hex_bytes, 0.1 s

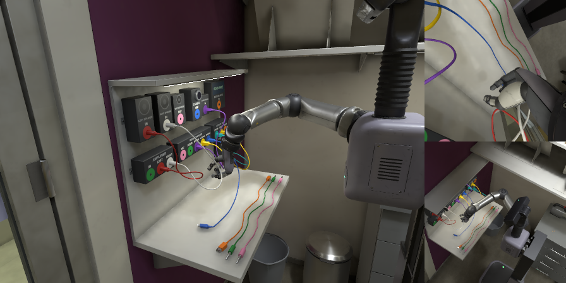R -14 368 826, -79 53 30, 44 84 -32, 7, tips 13 25 104, 13 53 106, 5 36 63, -9 34 55. Base. Camera 534, -1 30 96, 100 4 0

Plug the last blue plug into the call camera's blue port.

7E485F8037F27F68ECE98800800800800800800800800800800800800800800800
